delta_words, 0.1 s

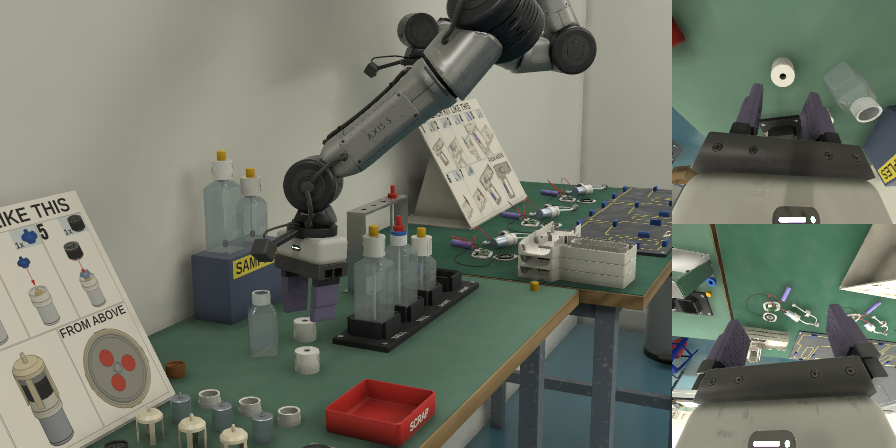R 167 197 1950, 0 100 0, 15 0 99, 94. L -45 388 1237, -6 100 -5, -67 -1 74, 48. Base. Camera 479, 0 21 98, 100 2 0

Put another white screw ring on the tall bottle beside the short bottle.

R right 0 tipaway 0 L down 18 near 2 tipnear 1 ccw 3 B500500500
